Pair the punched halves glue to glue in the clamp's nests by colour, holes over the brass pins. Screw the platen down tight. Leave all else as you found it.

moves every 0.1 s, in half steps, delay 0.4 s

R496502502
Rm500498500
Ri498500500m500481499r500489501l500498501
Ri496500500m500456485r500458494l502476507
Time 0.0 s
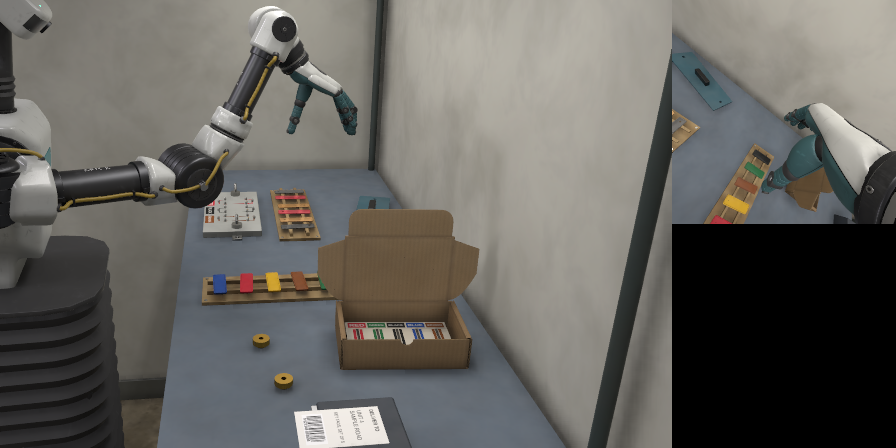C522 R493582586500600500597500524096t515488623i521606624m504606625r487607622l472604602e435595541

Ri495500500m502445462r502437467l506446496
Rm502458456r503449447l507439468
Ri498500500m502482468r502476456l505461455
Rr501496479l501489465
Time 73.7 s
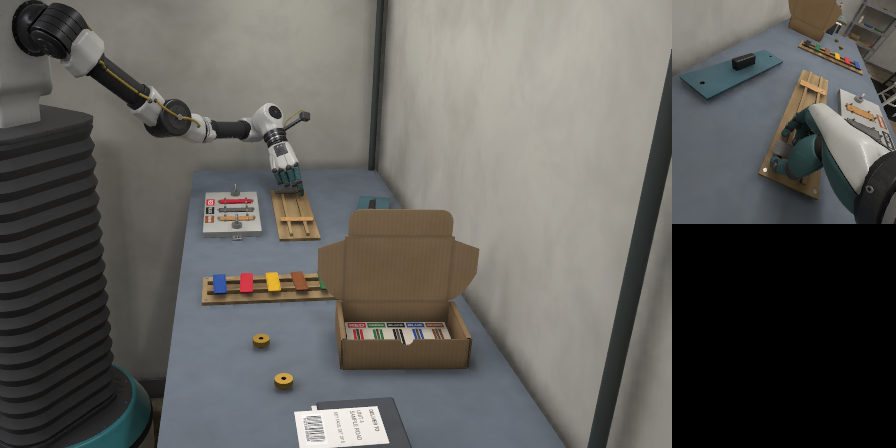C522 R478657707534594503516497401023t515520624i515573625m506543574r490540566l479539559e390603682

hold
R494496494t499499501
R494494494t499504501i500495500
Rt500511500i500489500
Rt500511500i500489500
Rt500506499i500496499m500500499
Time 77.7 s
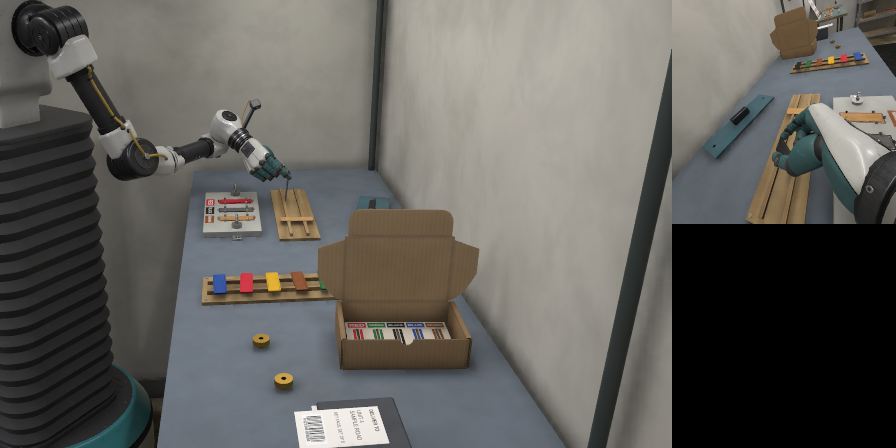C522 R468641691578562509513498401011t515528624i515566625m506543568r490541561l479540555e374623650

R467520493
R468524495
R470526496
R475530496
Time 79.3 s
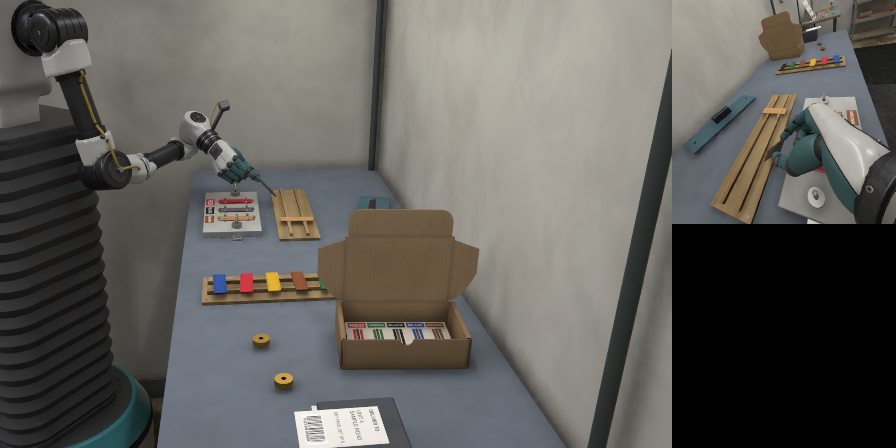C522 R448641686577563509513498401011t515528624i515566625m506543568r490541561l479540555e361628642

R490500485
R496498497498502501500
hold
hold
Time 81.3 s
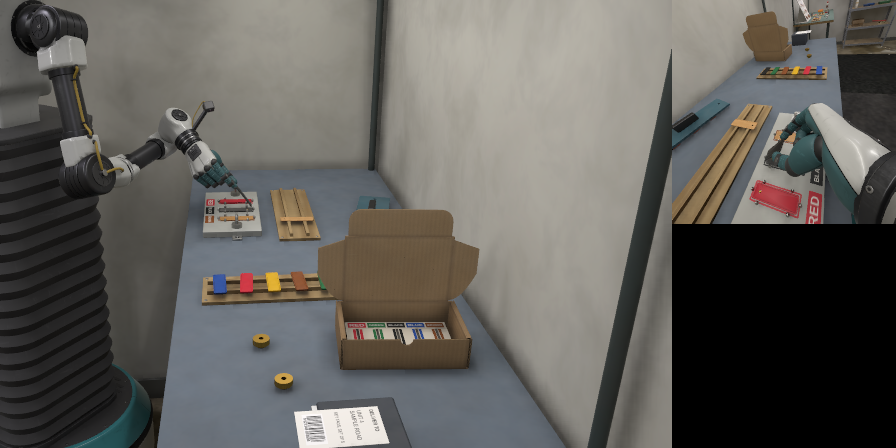C522 R437640667570571508513498401011t515528624i515566625m506543568r490541561l479540555e358625621

R479516495
R479518495
R482518496
R482520496
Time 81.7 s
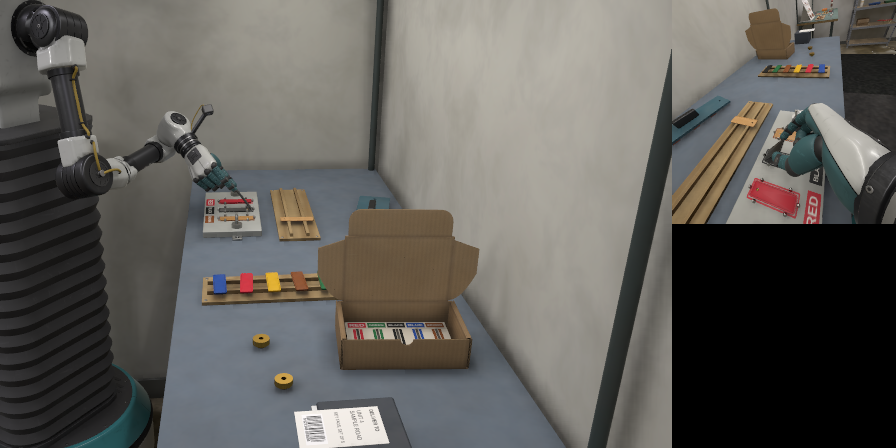C522 R436643667570571509516497401011t515528624i515566625m506543568r490541561l479540555e355625620

R485522497
R485522497
R487522498
R489522497
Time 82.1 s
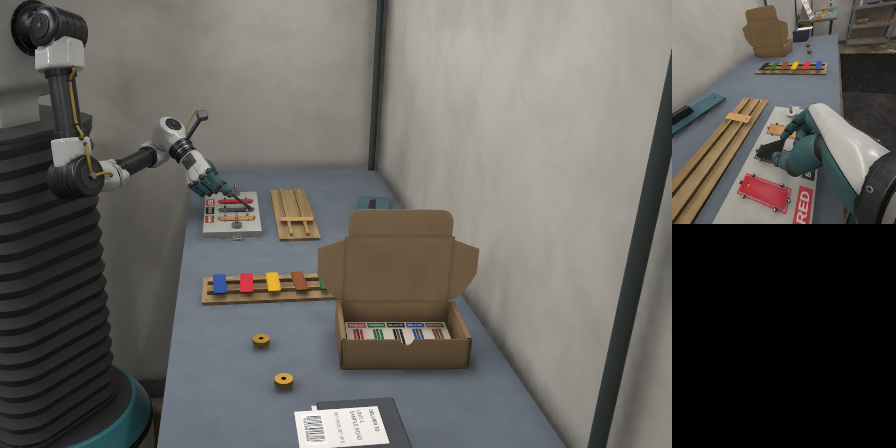C522 R432647666570571509516497401011t515528624i515566625m506543568r490541561l479540555e350625620

R490524499
R492522498t501503500i500498500
R495514498t500501500i500499500
Rt500499500i500501500
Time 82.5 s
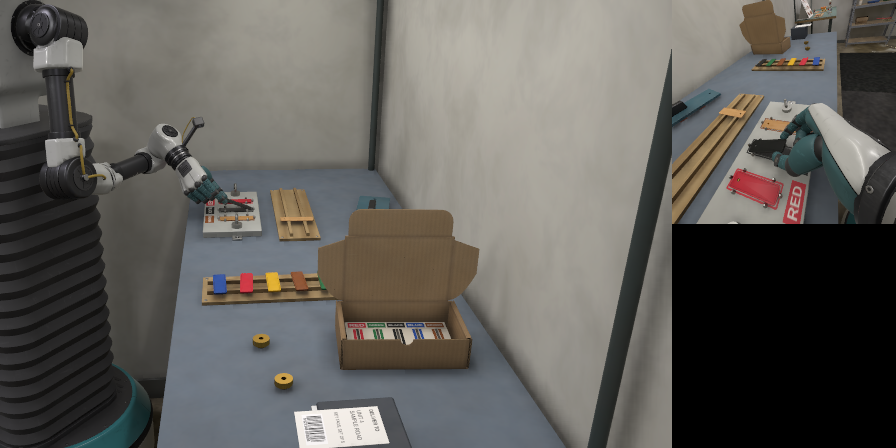C522 R430651666570571509516498401011t515528624i515566625m506543568r490541561l479540555e347626620

Rt499497500i500503500
hold
hold
Rt500498500i500501500
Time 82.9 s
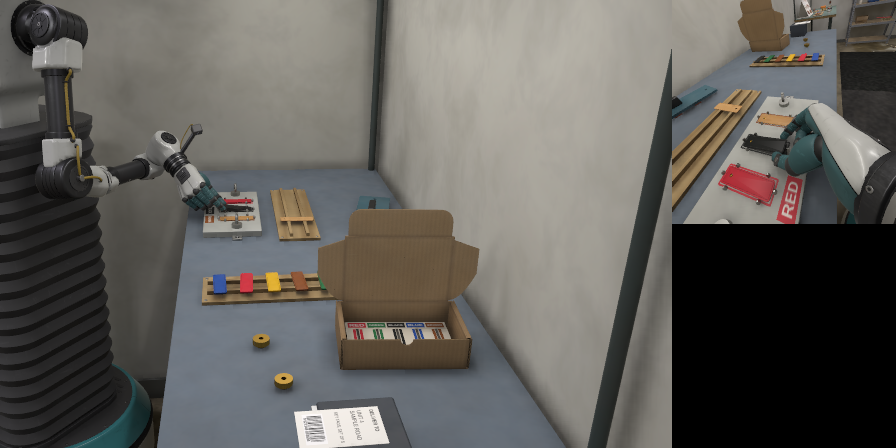C522 R429655666570571509516497401012t516528624i515566625m506543568r490541561l479540555e345626620

hold
Ri500499500
Rt499498500
hold
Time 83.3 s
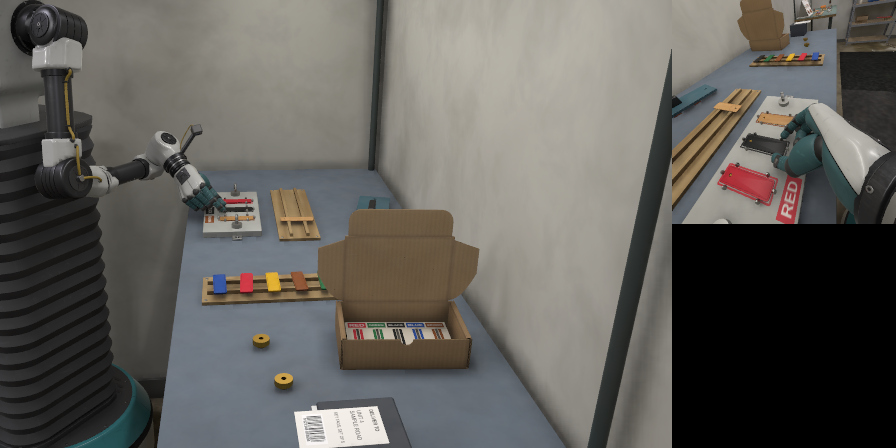C522 R429656666570571509516498401016t515525624i515569625m506543568r490541561l479540555e345626620

hold
R504476498
R518456495500500504500t499498500i500500499
R552460487500502512500t500498500i500501500m500500502r500500502l500500501
R584480479497504520500i500502500l500499502
R603492475496504525500i500503501m500499503r500500503l500498503
R605496474497502527500t500499500m500499503
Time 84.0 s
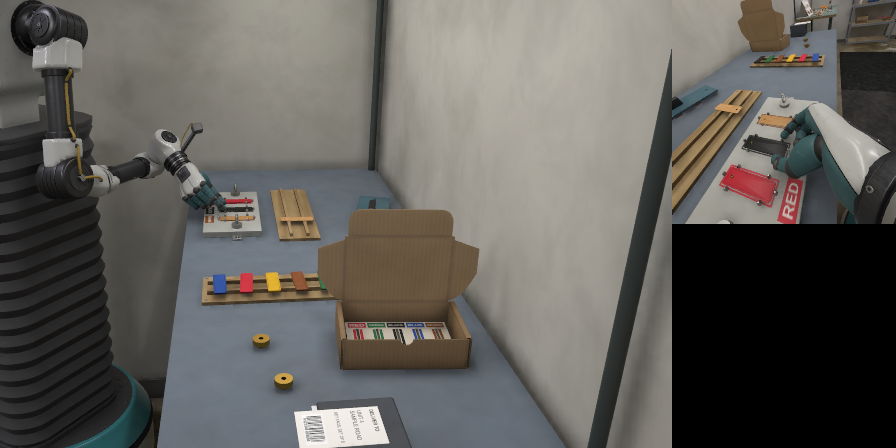C522 R430652665569572509516498401017t515524624i515569625m506543568r490541561l479540555e348626619

R605496474497502527500m500500502r500500502l500500502
R603494475497504527500t500499500i500501500m500500502r500500502
R605494474497504527500m500501502l500500501
R602496474497504527500t501499500i500501500
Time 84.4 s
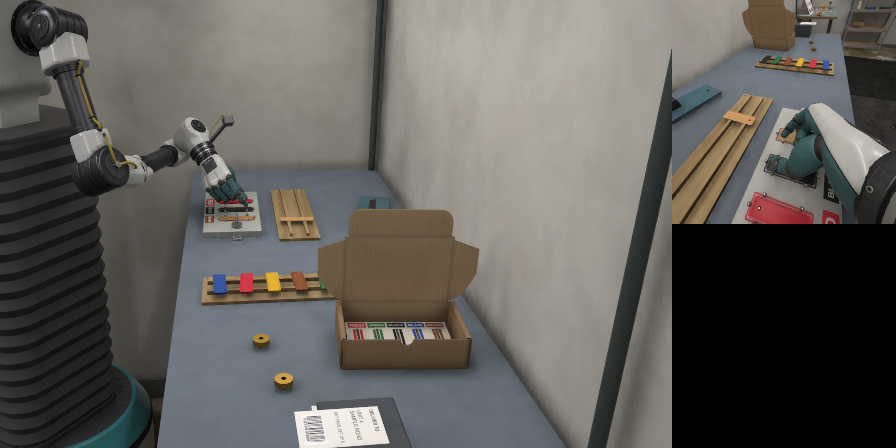C522 R447650662559581507514498401020t515522624i515571625m506543571r490541563l478539557e368620616

R601496472496504525500r500499501l501500501
R589498476496502523500t500499500
R559498483499500514500
R523498492499500507500
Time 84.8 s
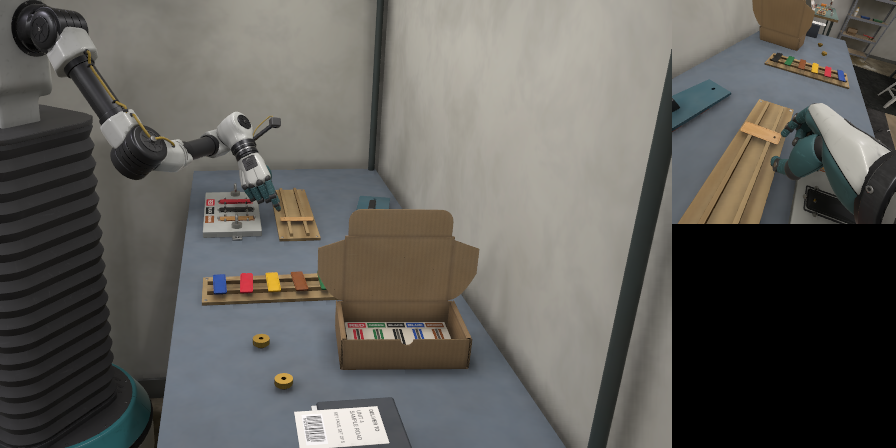C522 R471650657541591503512497401021t515521624i515573625m506543573r490541565l478539559e393606619

hold
hold
hold
hold
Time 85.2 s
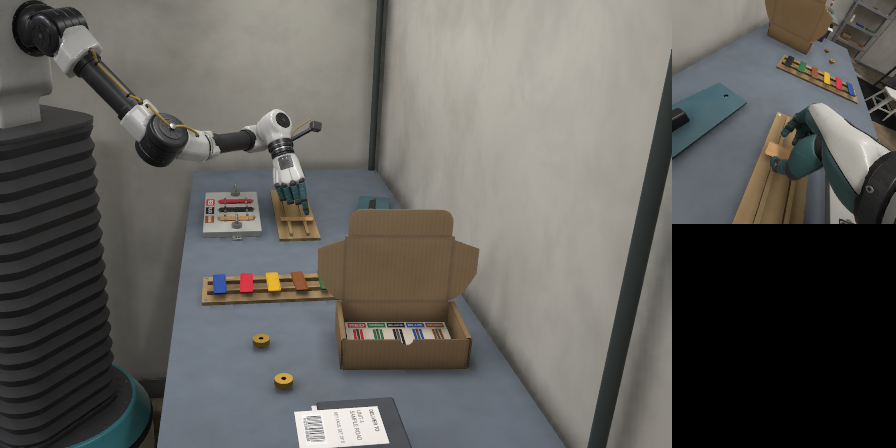C522 R485650654530596501511497401022t515521624i515573625m506543574r490540566l479539560e400603629

R505510497500500504500
R512520498499500507500
R515524499500500509500
R508522498499500507500
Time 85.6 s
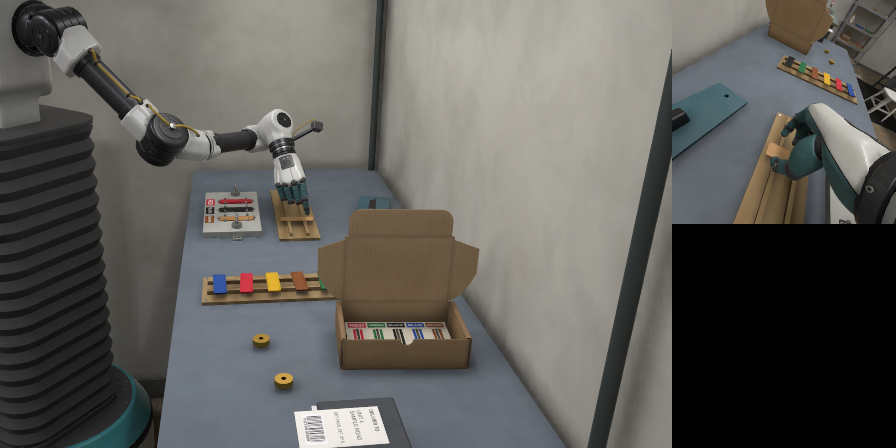C522 R484650654530596500511497401022t515521624i515573625m506543574r490540566l479539560e400603630

R503518496
R496516497
R495508496500500500500
hold
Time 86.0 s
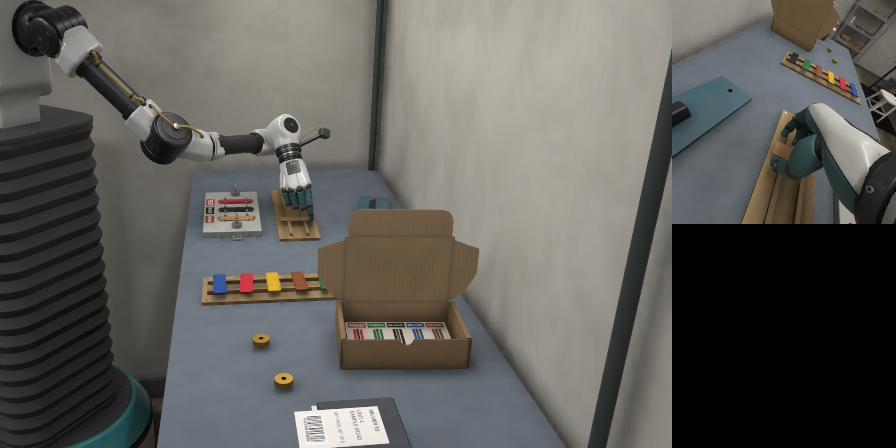C522 R487655654524597500511498401022t515521624i515573625m506543574r490540566l479539560e400604636

hold
Rt500499501
R495498496t500505501i500494500
Rt500511500i500488500
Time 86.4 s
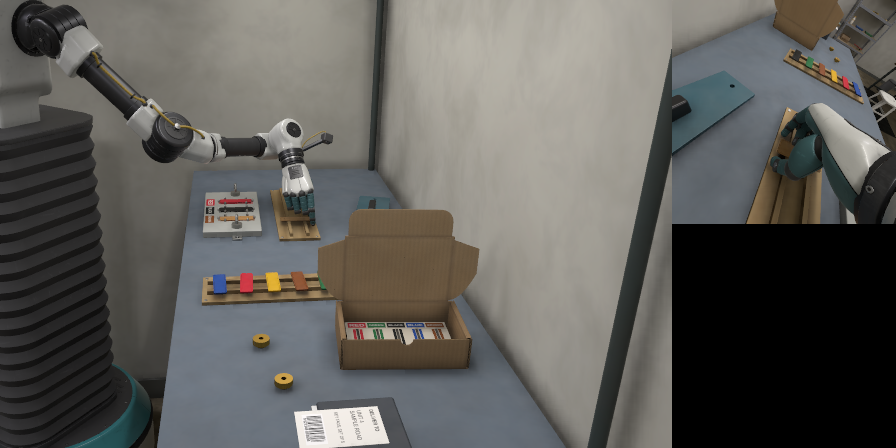C522 R488657654523597500512497401022t515521624i515573625m506543574r490540566l479539560e401605640

Rt500504499i500496499
Rt501510498i501492498m500500498r500500497l500500498
Rt501510498i501492498m500500497
Rm500500497r500500497l501500497
Rm500500497r500500497l501500497
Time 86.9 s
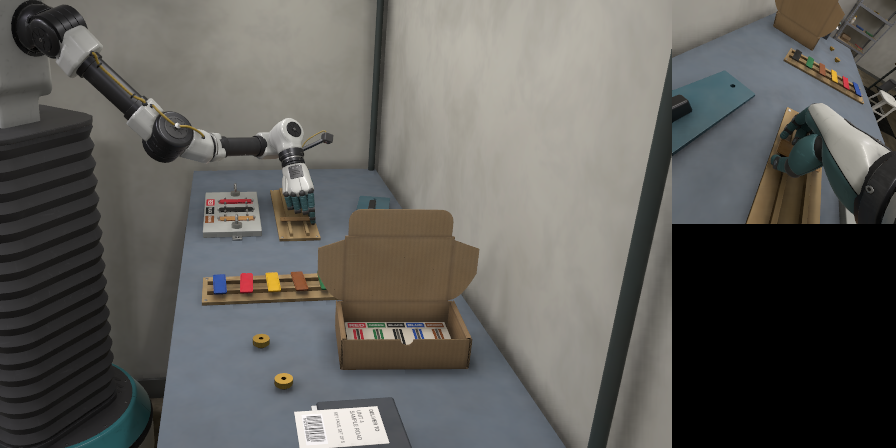C522 R488657654523597500512498401014t515526625i515566626m506543574r490540566l479539560e401605640

Rm500500497r500500497
Rt500508498m500500497r500500497l500500498
Rm500500497r500500497l500500498
hold
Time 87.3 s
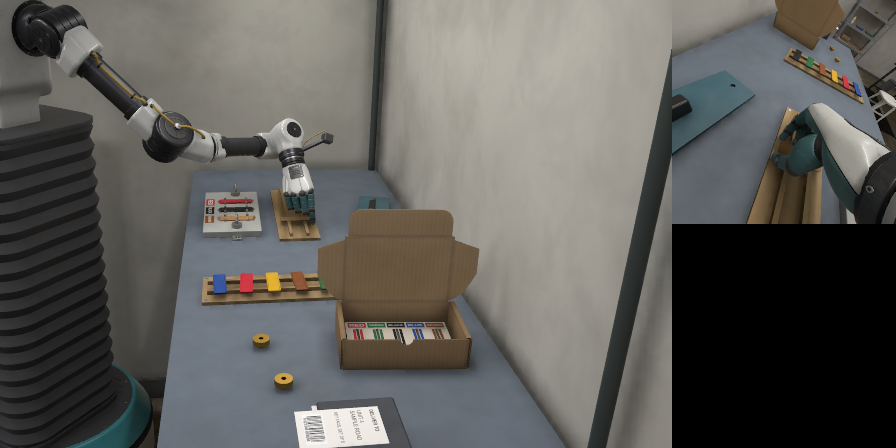C522 R488657654523597500512497401011t515528624i516564625m506543571r490540563l479539557e401605640

Rm500500497r500501497l500501498
R493488495501502490500t500507498i501494498m500500497
R493470499503500476500t500506499m500501498r499501499
R493454508503498464500t500504499i500496499m500501500r499502500l500501500
R496452523506498460500t500503499i500497499m500501502r499501501l500501501
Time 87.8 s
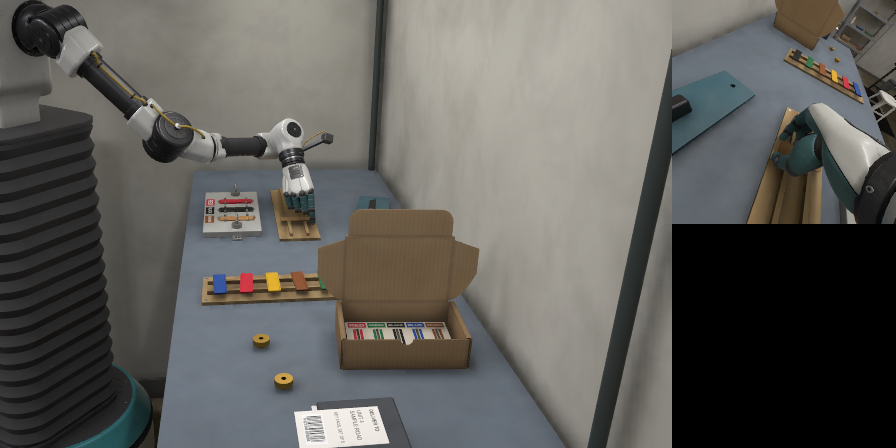C522 R488657654523597500512497401011t515528624i516564625m506543566r491540559l479539553e401605640

R499466532506496460500m500500503r500501502
R500486534506496460500l500500502
R497504524506498460500
R493512508507498459500
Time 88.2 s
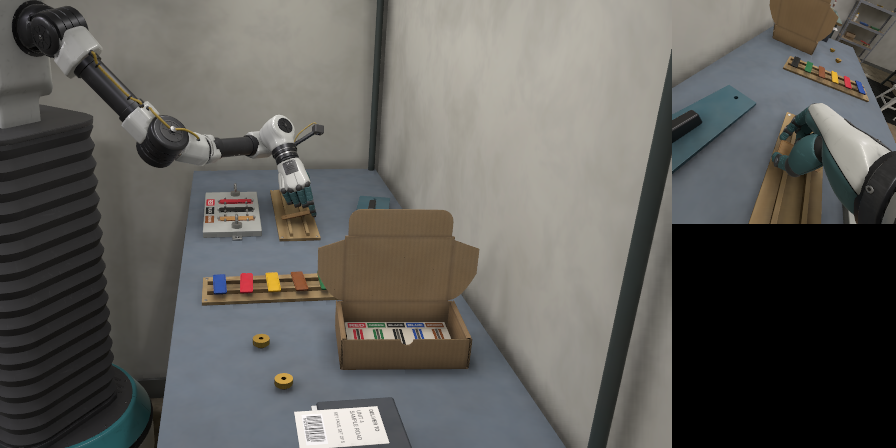C522 R488652656539592502512497401012t515528624i515565625m506544564r490541558l479541553e399605633

R487514498505500468500
R485506494502500483500
R486496496
R488488495
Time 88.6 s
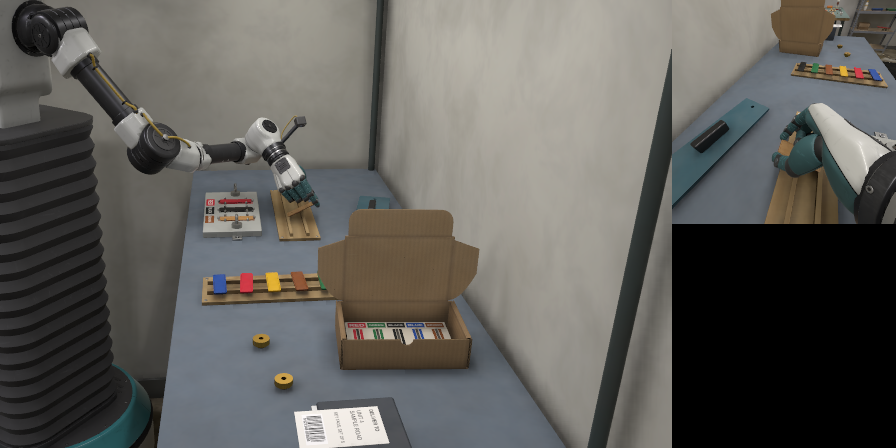C522 R490649663562578506513498401012t515528624i515565625m506544567r490542560l478541554e394610632

R486482496
R482476496
R474472494
R468468492
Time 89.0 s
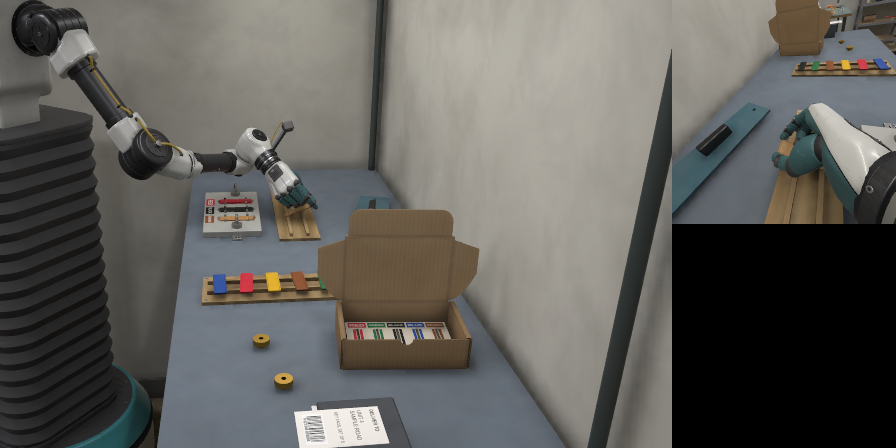C522 R488650662571570508513498401012t515528624i515565625m506544567r490542560l478541555e390612630

R463468491
R458474491
R457478489
R456484490
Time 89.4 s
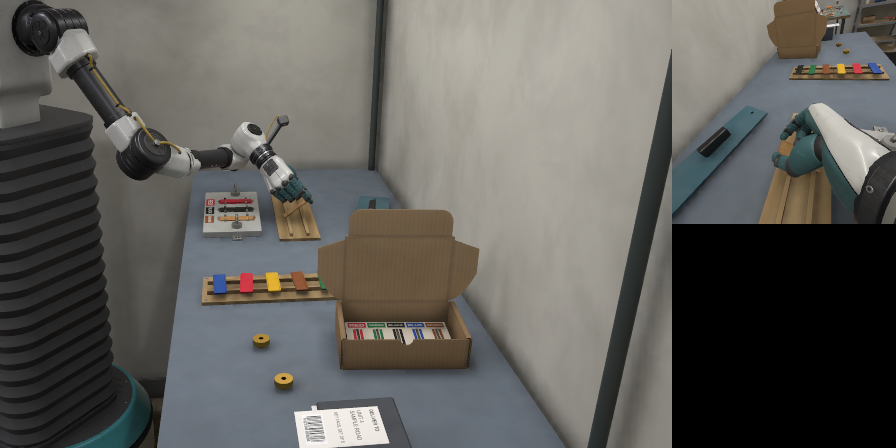C522 R485646662571570508513498401012t515528624i515565625m506544567r490542560l478541555e390611626

R456490490
R456496490
R457500492
R457506492
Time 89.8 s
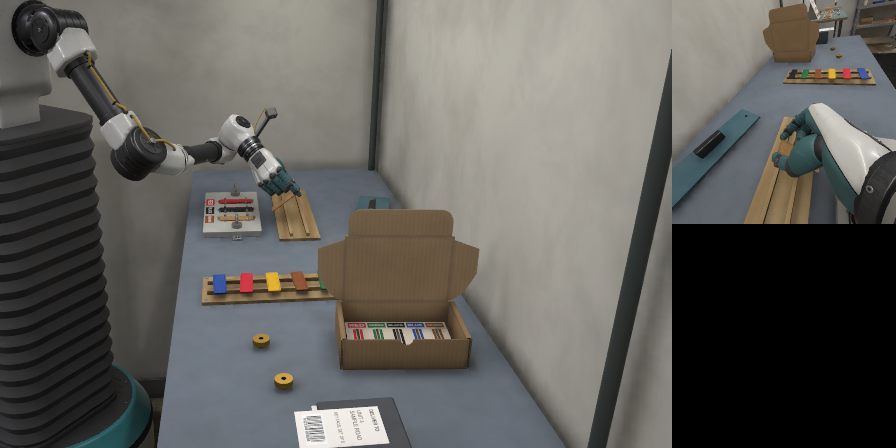C522 R477641660570571508513498401012t515528624i515565625m506544567r490542560l478541555e389609619

R459512493
R461516492
R466520492
R468524492
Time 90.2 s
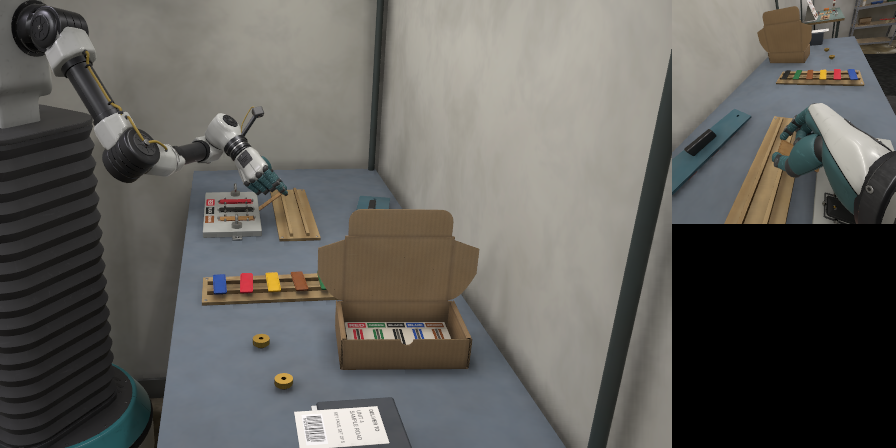C522 R467642659571570508513498401012t515528624i515565625m506544567r490542560l478541555e385609613

R471528493
R474530494
R477532496
R482534496
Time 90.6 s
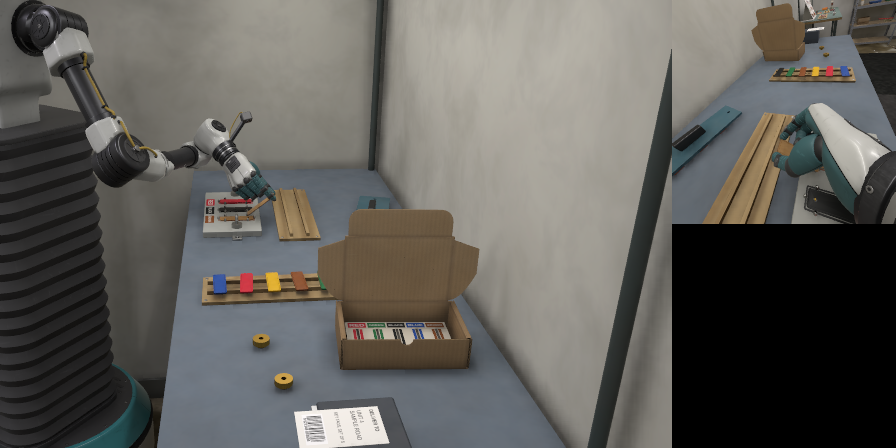C522 R461646658571570508513498401012t515528624i515565625m506544567r490542560l478541555e379612611

R486514496t500503500m500500501r500500501l501499500
R489478497i500499500
R489448497t500501501i500499501m500500507r500498506l501498505
R488438495t500498501i500502501
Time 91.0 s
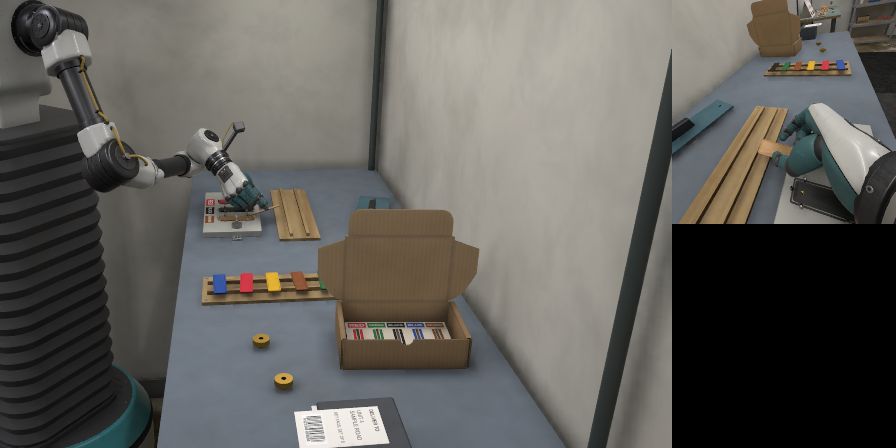C522 R457653657570571508513498401008t515530623i516563624m506544567r490542560l478541555e373616612

R477444492t500502500i500499500m500500503r500499503l500500502
R456456483t500501500i500499500m500500502r500500501l500500501
R456474483r500500501
R473488488t500502500i500498500m500500501r500500501
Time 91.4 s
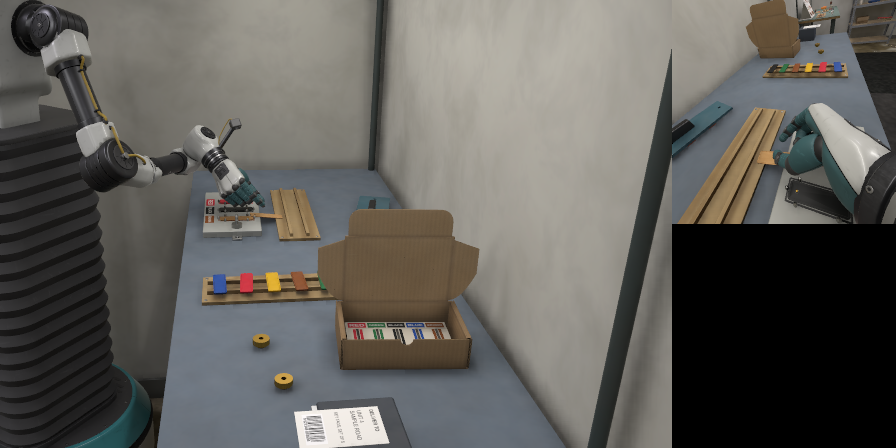C522 R455647657570570508513498401006t515532624i516562625m507543571r490540563l479539557e374614610

Rt499500500i499500500
Rt500503499i500497499m500500499r500500499l500501499
R499498498501500502500t500496500i500504500m499500500r500501500l500501500
R510506501498498513500i500504501
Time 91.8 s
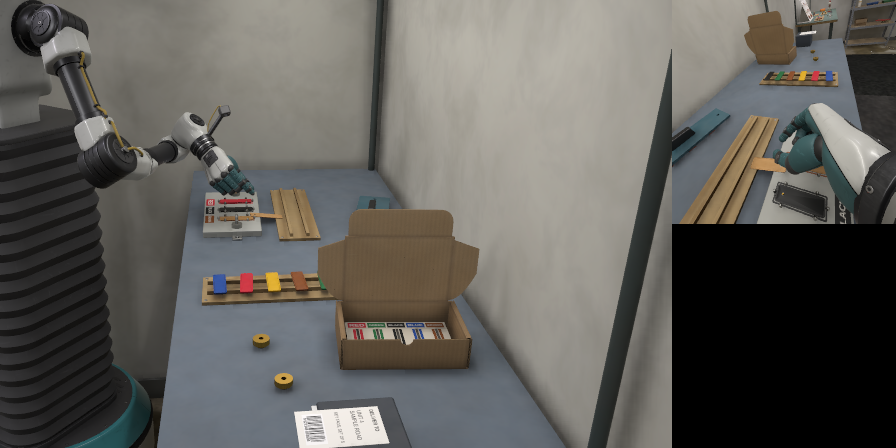C522 R448640655570571508513498401005t515532624i516561625m507543574r490540566l479539559e376610604

R523516505494494526500t500493501i499507501m500500501r500500501l500500501
R535522510492492536500
R537522509492492539500t500495500i500504500
R537522509493494538500t500495500i500504500
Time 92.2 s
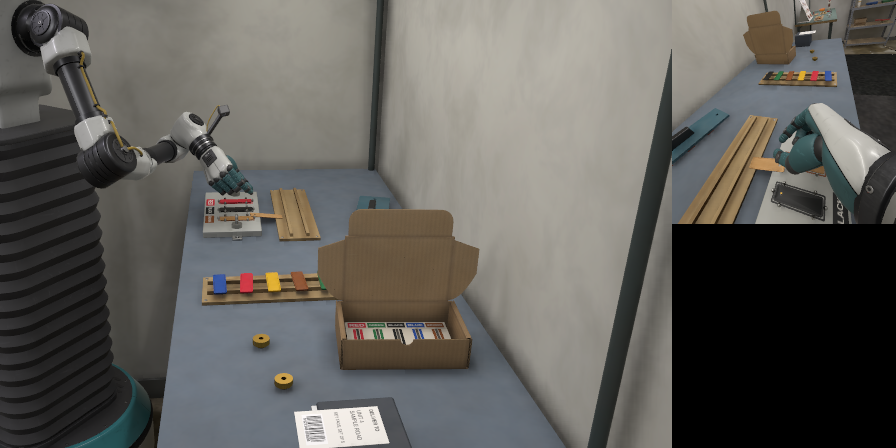C522 R449641655568573508514498401007t515531624i516563625m506544574r490541566l479540559e377609604

R534522508493494538500
R533522509492492536500t500495500i500505500
R530520509493492533500
R521514505495496523500
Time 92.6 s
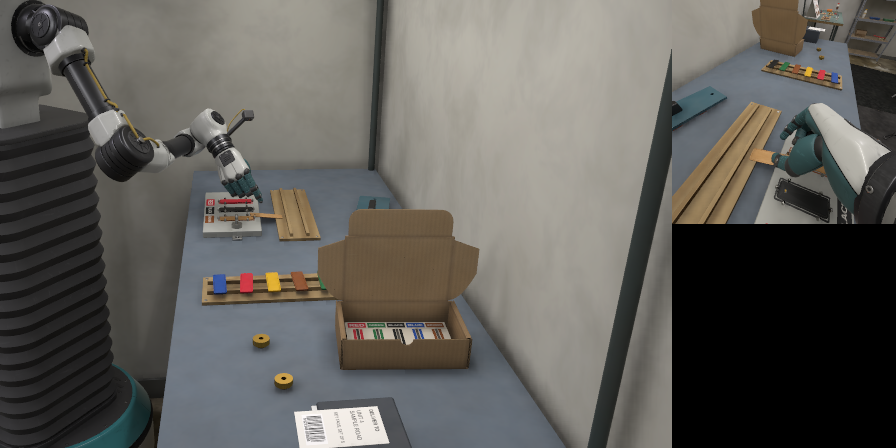C522 R455646657550587506519496402015t515526624i515568626m506544575r490540566l478539560e385606607

R507504501
R498498496499500503500
hold
R498496496
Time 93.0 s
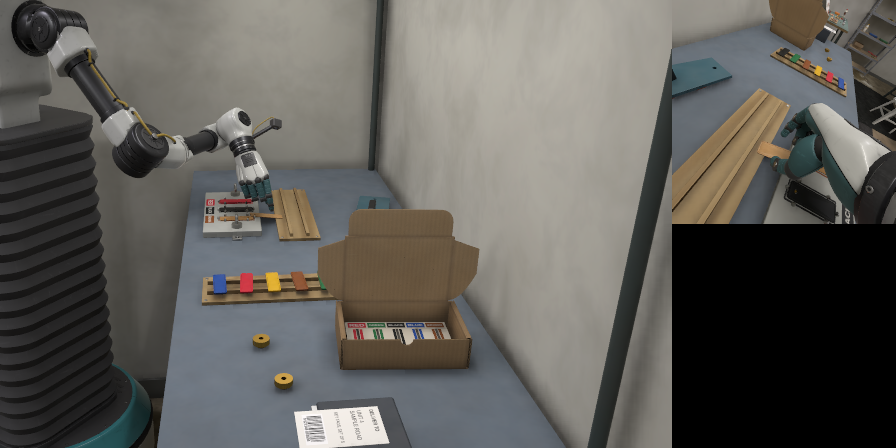C522 R462652660525597503524497403023t515521624i516573626m506544575r490540566l478539560e391607618

hold
hold
hold
hold
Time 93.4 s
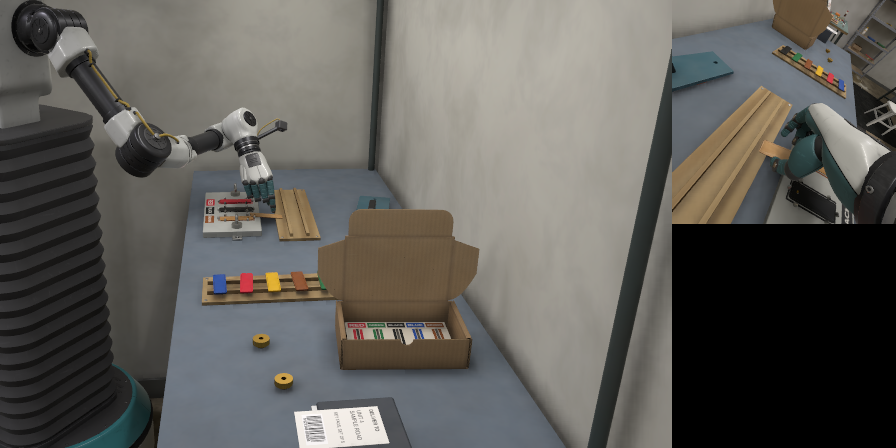C522 R462652660524597503525497403023t515520624i516573626m506544575r490540566l478539560e392607619

hold
R496496493
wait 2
R495496496
hold
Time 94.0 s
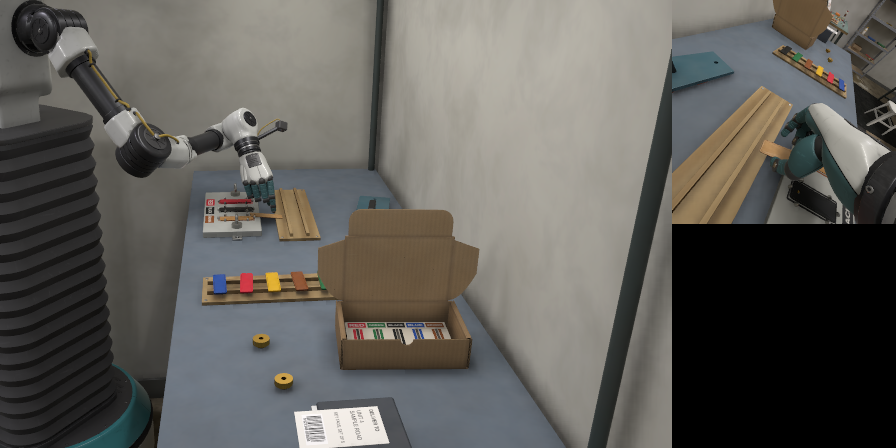C522 R462652660524597503525497403023t515520624i516573626m506544575r490540566l478539560e392607619

hold
R498514496500500509500
R499530498499500514500
R498534501498500513500
R497524499
R496512497
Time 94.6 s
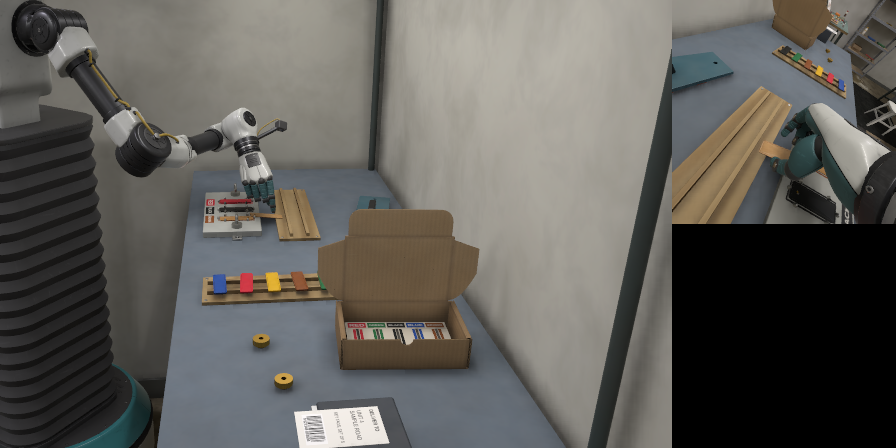C522 R462652660524597503525497403023t515520624i516573626m506544575r490540566l478539560e392607619

hold
hold
hold
Rt500512500i500488500
